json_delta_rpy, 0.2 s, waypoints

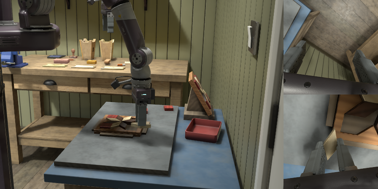R 374 -482 80, 0 -1 -100, 11 99 -1, 26. L 405 137 343, 0 1 -100, 0 100 1, 94. Base. Camera 14 -1547 488, 31 91 -27, 95 -32 1

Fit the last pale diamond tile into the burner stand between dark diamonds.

{"right": {"position": {"x": -7.8, "y": 44.9, "z": -0.6}, "rotation": {"roll": 0.2, "pitch": 0.2, "yaw": -7.9}, "grip": 0.24}, "left": {"position": {"x": 0.0, "y": -0.4, "z": 0.2}}, "base": {"forward": 0.1, "left": 0.2, "turn_left": 0.0}}
